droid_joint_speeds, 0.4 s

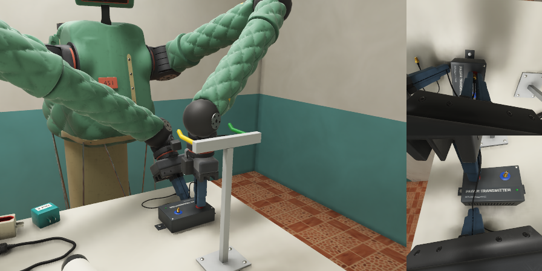R joints 104 28 -127 131 -143 70 -65, 641 -39 820, 62 6 -78, 9 -100 0, 0. L joints 115 13 -130 103 111 -53 148, 717 -51 854, 0 0 -100, 96 -29 0, 8. Torso joints 602. Camera 1289 -499 1220, -75 60 -27, 62 79 2

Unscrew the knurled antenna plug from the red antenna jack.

[0.00, 0.00, 0.00, 0.00, 0.00, 0.00, 0.00, 1.00, 0.00, 0.00, 0.00, 0.00, 0.00, 0.00, 0.01, 0.79, 0.000]
